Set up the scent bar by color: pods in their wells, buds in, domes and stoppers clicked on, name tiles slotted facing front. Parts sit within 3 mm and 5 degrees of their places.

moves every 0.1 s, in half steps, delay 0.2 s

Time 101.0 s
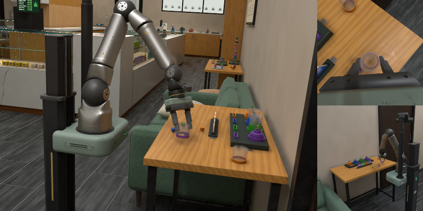C515 R536609576523591465417500445054e465499636

R606468507498498499500
R606468507
R606468507501498498500
R606468507
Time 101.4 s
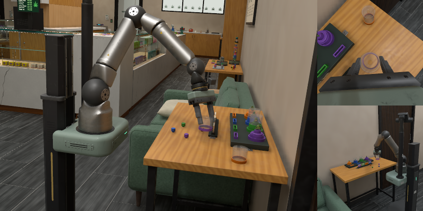C515 R559601578524591465418499443054e478505637

R605468506500498500500
R606468507500496500500
R606466507
R604470508
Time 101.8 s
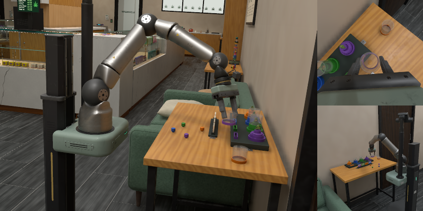C515 R583594579524591465418499442054e493514635

R604476508499498497500
R581496505
R539524503
R511530502
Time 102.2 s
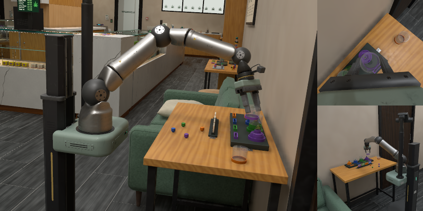C515 R606589580524591466419499441054e508526630

R502516501
R500506500
hold
hold
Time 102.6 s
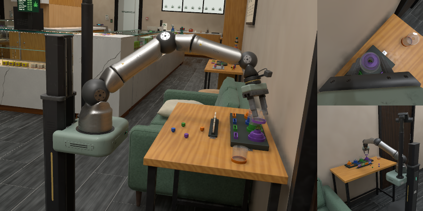C515 R608594581525591466419500441054e509528630

hold
R501520503
R501540503502500501500
R501548503
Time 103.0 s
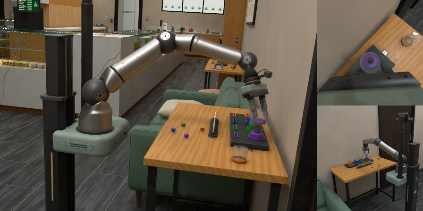C515 R608595581525591466419500441054e509529631

R500542500
R500532500
R500524500
R500520500
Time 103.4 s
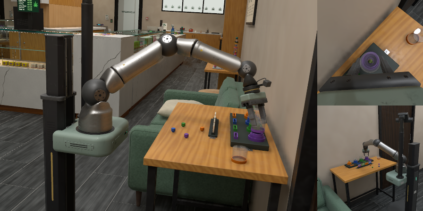C515 R609605581525591466419500441054e511532631

R500522500
R501530498
R501536498
R501538498
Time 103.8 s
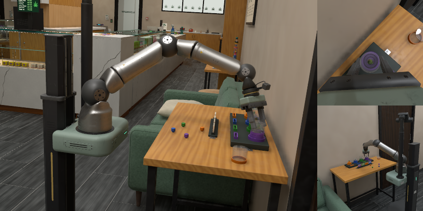C515 R608606581525591466419500441054e512533632

R501536498
R500520500
R500504500
R500500500
hold
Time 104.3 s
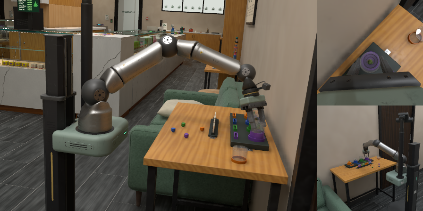C515 R608606581525591466419500441054e511532632

hold
R500500500500500500518
hold
hold
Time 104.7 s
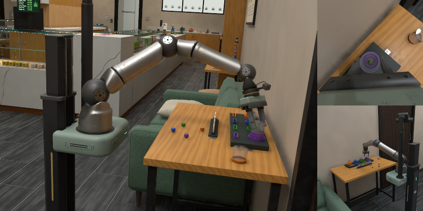C515 R608606581525591466419500441072e511532632

hold
R500490500
R500474500
R492454490
R481438470498500499500
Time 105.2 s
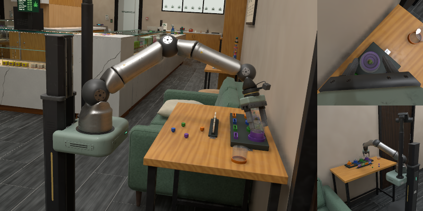C515 R608606581525591466419500441072e511532632

R468446444495500497500
R456478426493500495500
R449504415492500494500
R447512411492500494500
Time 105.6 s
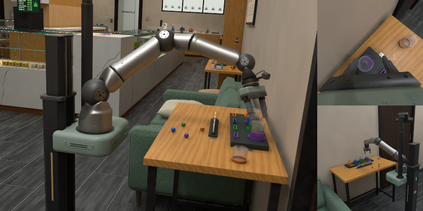C515 R604594574526590465419500441072e507525630

R448514413492500494500
R448516413492500494500
R449516415492500494500
R449516415492502494500
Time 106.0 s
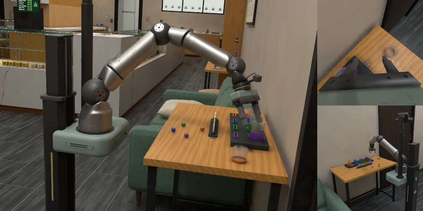C515 R593596555530586460419500441072e502518625

R456522429493502495500
R471534454495500497500
R487536477
R496528492
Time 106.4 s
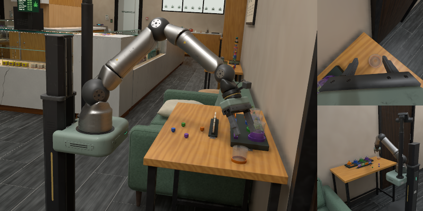C515 R581601536534582454419500441072e501514617

R500518500
R502508501
hold
R500500500
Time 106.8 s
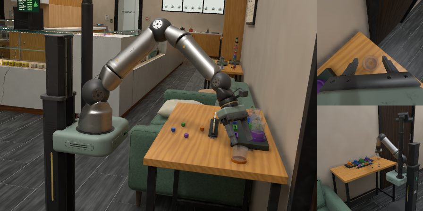C515 R580607535534582454419500441072e502515615

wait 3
R499512502
R499526502
R499540502
R500548500
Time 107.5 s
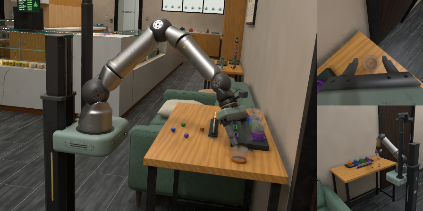C515 R580608535534582454419500441072e503516615

R500540500
R498524499
R499512502
hold
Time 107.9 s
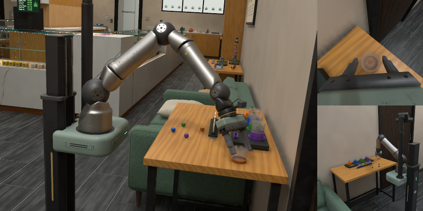C515 R580617535534582454419500441072e506519614

hold
hold
R500498500500500500472
hold
R500500500
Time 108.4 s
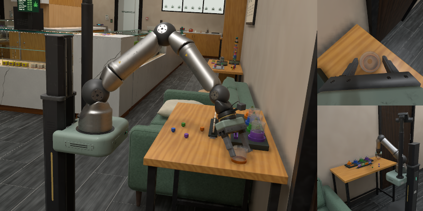C515 R580618535534582454419500441072e506519614

hold
R500490500
R500474500
R502448504
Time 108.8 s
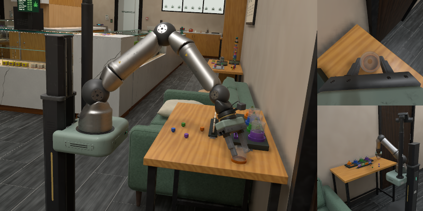C515 R580618535534582454419500441055e506519614

R505422511500498500500
R509410526500496500500e465474530
R515412542500492500500
R523426562499490502500
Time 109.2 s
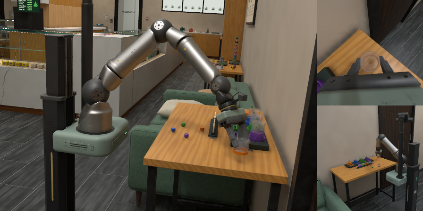C515 R581604537535582454420500440055e500513618

R527446577500488500500
R533466593500484500500
R534482596500484500500
R536492600500484500500
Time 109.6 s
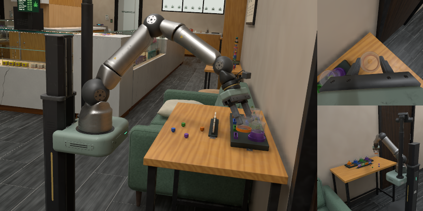C515 R585591549538582457424500435055e494510623

R536498600500482500500
R536498600500482500500
R534498599500484500500
R534498599500484500500
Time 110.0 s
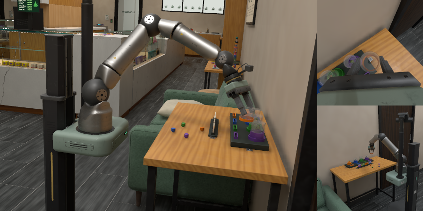C515 R593588571543582462433500425055e491511631

R534498599500482500500
R535498601501482498500
R536498600501484498500
R536498600500484500500
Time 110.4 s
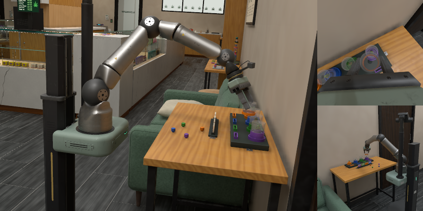C515 R602587595548582468445500416055e490514639

R534500599500482500500
R533498600500482500500
R533498600500484500500
R535498601500484500500
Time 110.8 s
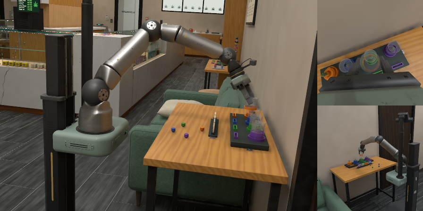C515 R609587615551582474455500411055e492518643

R534498599501482498500
R534498599503482499500
R534498599502484501500
R534502596500484500500
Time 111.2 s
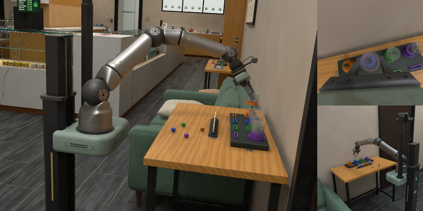C515 R617587637554582480466500406055e495524647

R532510592501484498500
R524522567501488498500
R512534532
R503530507
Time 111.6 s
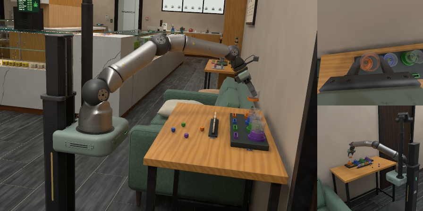C515 R624587659556582488478500402055e502535650

R498516499
hold
R500500500
hold
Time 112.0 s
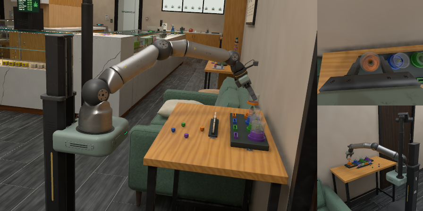C515 R625593663556582489481500402055e504538651

hold
hold
R500522500
R500542500499500502500
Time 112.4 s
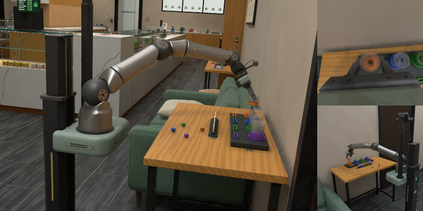C515 R625593663556582489481500402055e504539651

R500548500
R500542500
R500532500
R500524500
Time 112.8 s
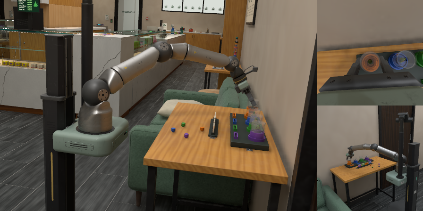C515 R625603663556582489480500402055e505542653

R500520500
R502524501
R502530501
R503538499
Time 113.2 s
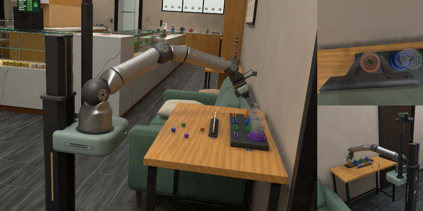C515 R626606663557582489481500402055e505543654

R503538499
R503536499
R503520499
R500506500
R500502500
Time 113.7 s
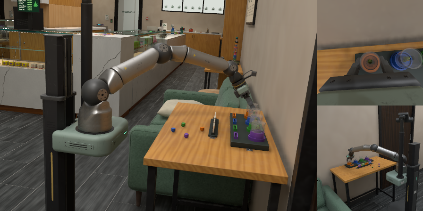C515 R625606663557581489481500402055e505543654

hold
hold
R500502500500500500517
hold
hold
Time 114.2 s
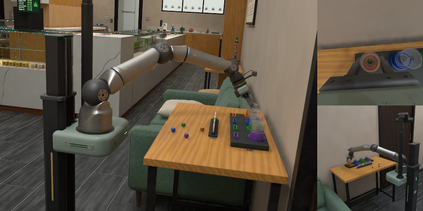C515 R625606663556582489480500402056e505543654

hold
R500490500
R498472499
R483456493
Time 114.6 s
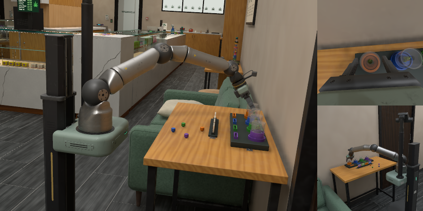C515 R625606663556582489480500402072e505543654

R455448484501502503500
R427458472501506503492
R410484465501508503500
R401502464501508503496
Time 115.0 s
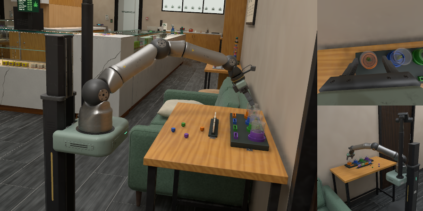C515 R619596660555582488479500402072e496531654

R401506461501508503500
R401508461501508503495
R401508461499508504500
R401508461499508504495
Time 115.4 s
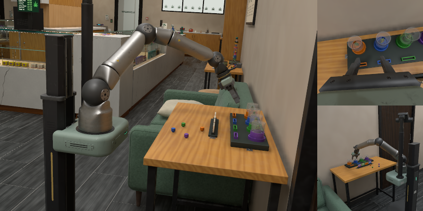C515 R597596652553583486474500403055e478516655

R399506463501508503500
R399506463501508503496
R401506461499510504500
R402508462499510504495
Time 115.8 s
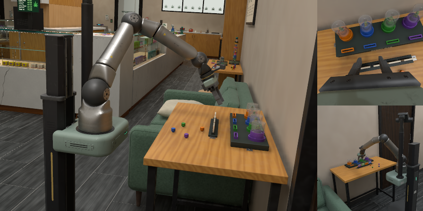C515 R578598645551584484469501405050e466509652

R402506462501508503500e426476484
R425504471501506503500e444478479
R465502488e482482473
Re506484470
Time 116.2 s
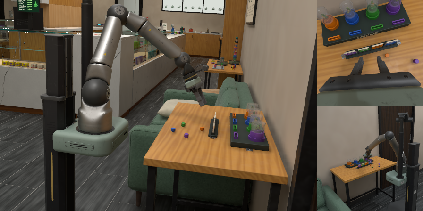C515 R553599636548586481463501407041e448500647

R501500498e511486469
Re513486467
R488500497500502500494e503484468
R451502483500504500500e472480464
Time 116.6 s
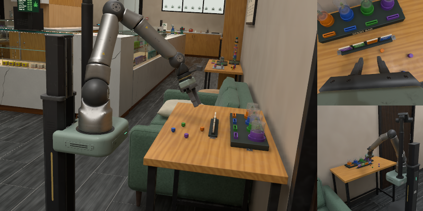C515 R551599635547586481462500407041e449498641

R424510472501504503500e452480464
R435522475501504503500e467488477
R460532485e489498495
R481532492500502500500e503504509
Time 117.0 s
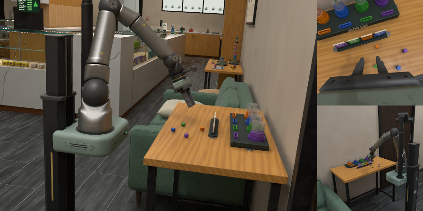C515 R542600631546586480460500408035e444494634

R495524497
R500512500
hold
hold
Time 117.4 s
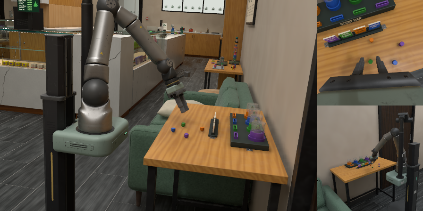C515 R536607629546586479459500409035e444494635

hold
R502516501
R501534503
R499550502
